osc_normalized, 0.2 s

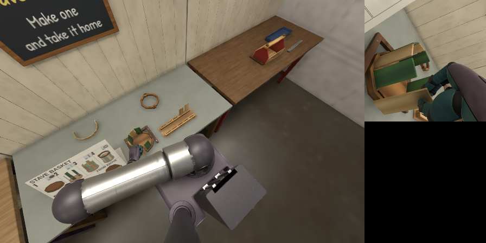R 361 177 132, 15 -53 -84, 94 -17 28, 0, tips 15 42 121, 21 56 126, 6 57 126, -10 40 66, -22 39 59. Base. Camera -8 118 1032, 37 -29 -88, -61 -79 0

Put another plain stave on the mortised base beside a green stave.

[0.046, -0.018, -0.009, -0.005, -0.006, 0.007, 0.99, 0.000, 0.000, 0.000, 0.000, 0.000, 0.000, 0.000, 0.000, 0.000, 0.000, 0.000, 0.000, 0.000, 0.000, 0.000, 0.000, 0.000, 0.000]
